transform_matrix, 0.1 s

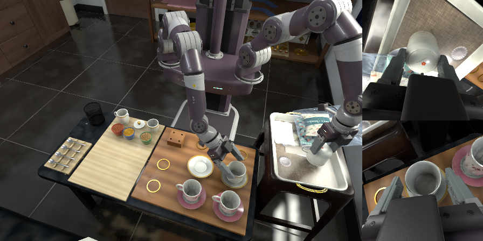R 456 222 94, 17 73 -66, 97 -23 0, 82. L 332 508 177, 0 0 -100, 44 -90 0, 61. Base. Camera 937 179 822, -64 -23 -73, -33 94 -1
right matrix: 0.150 0.973 0.174 0.456 0.645 -0.230 0.729 0.222 0.750 0.003 -0.662 0.094; gripper: 0.082
left matrix: 0.896 0.444 0.001 0.332 0.444 -0.896 -0.001 0.508 0.000 0.001 -1.000 0.177; gripper: 0.061
base: 0.000 0.000 0.000

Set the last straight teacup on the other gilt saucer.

right matrix: 0.231 0.960 0.157 0.455 0.600 -0.267 0.754 0.200 0.766 -0.080 -0.638 0.123; gripper: 0.087
left matrix: 0.896 0.443 0.000 0.339 0.443 -0.896 -0.002 0.478 -0.001 0.002 -1.000 0.215; gripper: 0.052
